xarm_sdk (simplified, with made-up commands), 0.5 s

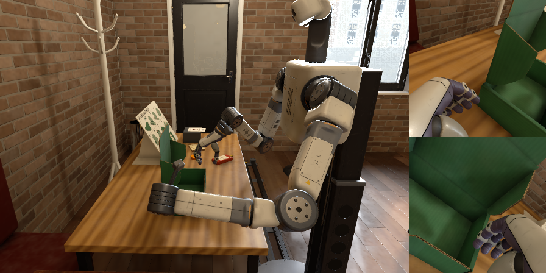R 431 -84 926, -1 0 -100, 100 -2 -1, 49, tips 15 15 124, 21 79 125, 4 79 125, -13 80 122, -27 82 109. L 531 237 917, -44 -58 -69, -83 55 6, 81, tips 15 1 124, 21 -95 126, 4 -95 125, -13 -96 122, -27 -93 108. Base. Camera 418 993 1413, 2 -94 -33, -100 -2 0
right.set_servo_cartesian([431.1, -83.8, 925.8, -179.7, 0.1, 88.9])
right.set_gripper_position(437)
right.move_thumb(14.9, 14.9, 124.1)
right.move_index(20.8, 79.1, 125.1)
right.move_middle(4.0, 79.3, 125.2)
right.move_ring(-12.9, 79.8, 121.6)
right.move_little(-27.3, 81.9, 109.1)
left.set_servo_cartesian([531.5, 237.0, 917.3, 174.7, -46.1, -119.6])
left.set_gripper_position(720)
left.move_thumb(14.6, 1.4, 124.0)
left.move_index(20.9, -94.9, 125.6)
left.move_middle(4.0, -95.0, 125.2)
left.move_ring(-12.5, -95.6, 121.5)
left.move_little(-26.6, -92.9, 107.7)
base.move(0.0, 0.0, 0.0)

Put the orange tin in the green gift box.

right.set_servo_cartesian([456.1, -194.5, 918.2, -179.7, 0.0, 88.9])
right.set_gripper_position(439)
right.move_thumb(15.1, 15.0, 124.2)
right.move_index(20.8, 78.8, 125.1)
right.move_middle(4.1, 79.0, 125.1)
right.move_ring(-12.9, 79.5, 121.6)
right.move_little(-27.3, 81.7, 109.1)
left.set_servo_cartesian([531.4, 236.1, 917.4, 174.6, -46.0, -119.6])
left.set_gripper_position(722)
left.move_thumb(14.7, 0.9, 124.0)
left.move_index(20.9, -94.6, 125.5)
left.move_middle(4.1, -95.2, 125.2)
left.move_ring(-12.5, -95.8, 121.5)
left.move_little(-27.6, -95.9, 106.3)
base.move(0.0, 0.1, 0.0)
